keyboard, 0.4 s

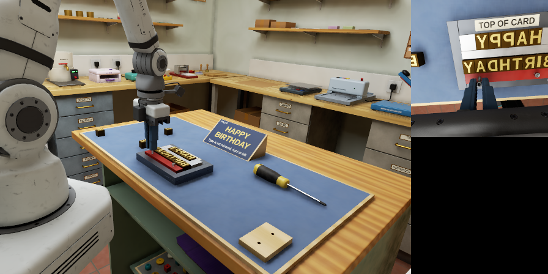R -136 294 744, 0 100 2, 66 1 -75, 8. Base. Camera 360, 2 33 94, 100 -5 0

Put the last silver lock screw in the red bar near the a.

> f12 x3
